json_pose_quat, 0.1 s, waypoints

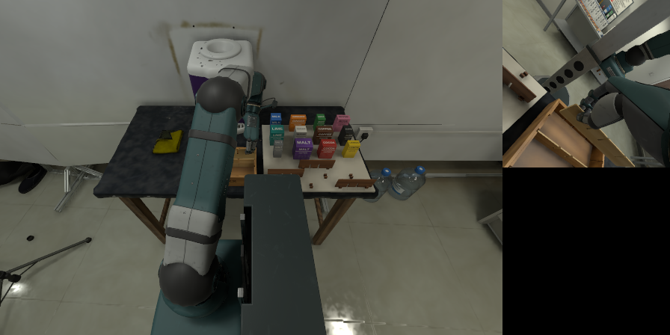R -50 -460 929, 17 6 -98, 1 100 6, 0, tips 15 39 124, 24 53 125, 8 53 125. Base. Head -90 52. Camera -60 98 1533, 0 -61 -79, -100 0 0
{"arm": {"position": [-0.050, -0.460, 0.929], "rotation": [0.086, 0.009, 0.996, 0.029], "gripper": 0.000, "thumb": [0.015, 0.039, 0.124], "index": [0.024, 0.053, 0.125], "middle": [0.008, 0.053, 0.125]}, "base": [0.000, 0.000, 0.000], "head": [-1.570, 0.909]}

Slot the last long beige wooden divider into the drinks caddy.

{"arm": {"position": [-0.050, -0.458, 0.885], "thumb": [0.016, 0.054, 0.118], "index": [0.022, 0.047, 0.123], "middle": [0.006, 0.045, 0.121]}, "base": [0.000, 0.000, -0.001], "head": [-1.567, 0.909]}
